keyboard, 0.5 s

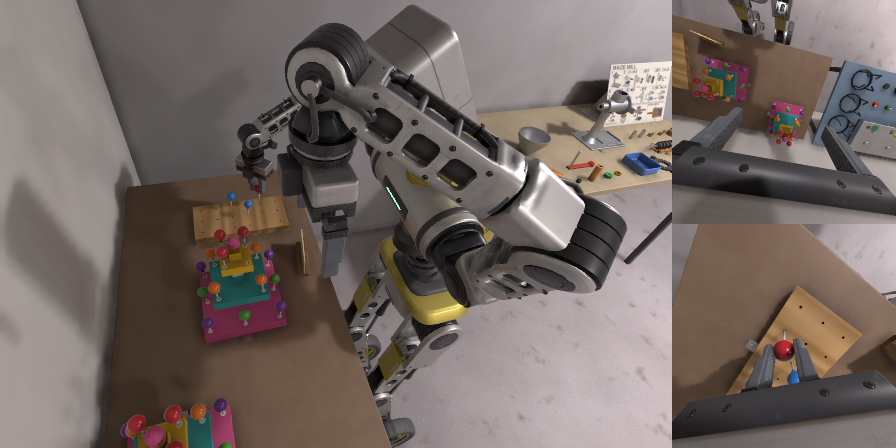R -189 862 998, 4 100 6, 90 -1 -43, 26. L 6 356 337, 0 100 0, 30 0 -96, 110. Base. Camera 962, 6 71 70, 100 -9 0

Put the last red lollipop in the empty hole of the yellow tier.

R> d23 r66 s75 e14 j1 x3
